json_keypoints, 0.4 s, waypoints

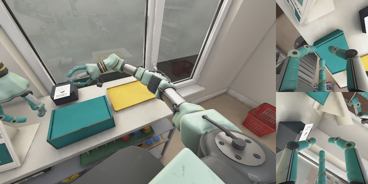R 666 -40 977, 18 96 -21, 3 21 98, 40, tips 0 -27 146, 24 14 147, -24 14 147. L 492 112 997, 0 0 -100, 98 -18 0, 39, tips 0 28 146, 24 -14 146, -24 -14 147. Base. Camera 95 -49 1287, 61 -45 -65, -59 -81 0
{"right": {"points": [644.9, -155.3, 1002.6, 665.0, -46.1, 948.2, 666.7, -33.7, 1006.5], "thumb": [0.0, -27.5, 146.4], "index": [24.2, 13.8, 146.8], "middle": [-24.3, 14.0, 146.9]}, "left": {"points": [492.0, 111.6, 1116.9, 521.5, 106.2, 996.9, 463.1, 116.8, 996.8], "thumb": [0.0, 27.8, 146.2], "index": [23.8, -13.9, 146.5], "middle": [-24.2, -13.7, 146.5]}, "base": [0.0, 0.0, 0.000]}

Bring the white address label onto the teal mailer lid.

{"right": {"points": [644.4, -153.5, 945.5, 664.4, -44.3, 891.2, 666.2, -31.9, 949.6], "thumb": [0.0, -27.7, 146.5], "index": [23.8, 14.2, 146.9], "middle": [-24.6, 14.2, 147.0]}, "left": {"points": [491.6, 111.1, 1117.1, 521.5, 105.9, 997.2, 462.4, 115.9, 997.0], "thumb": [0.0, 28.0, 146.2], "index": [24.0, -14.1, 146.6], "middle": [-24.5, -13.7, 146.6]}, "base": [0.4, 0.3, 0.001]}
